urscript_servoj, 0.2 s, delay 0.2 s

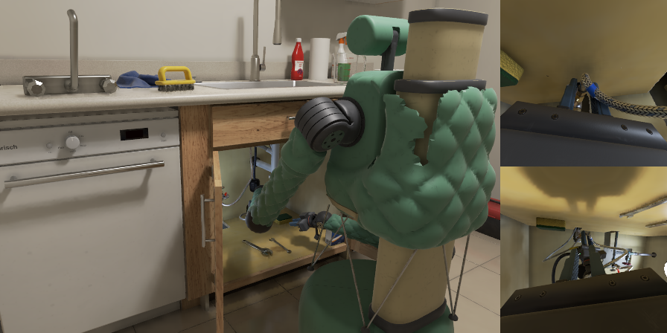R joints -14 10 -18 108 -14 -25 4, 639 -126 93, 91 18 -38, -29 92 -27, 20. L joints 34 3 -45 61 13 -60 14, 904 -60 34, 46 -10 -88, 42 90 11, 25. Torso joints 284. Base. Camera -741 991 906, 82 -50 -28, -52 -85 1
servoj([-0.2420, 0.1796, -0.3067, 1.8881, -0.2466, -0.4435, 0.0683]) # right
rq_move(209) # right
servoj([0.6018, 0.0489, -0.7800, 1.0647, 0.2231, -1.0528, 0.2381]) # left
rq_move(196) # left
set_torso([0.284])
set_base([0.000, 0.000, 0.0000])

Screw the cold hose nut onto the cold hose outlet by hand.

servoj([0.5487, 0.0495, -0.5730, 1.0341, 0.6837, -0.9358, -0.0269]) # left
rq_move(184) # left
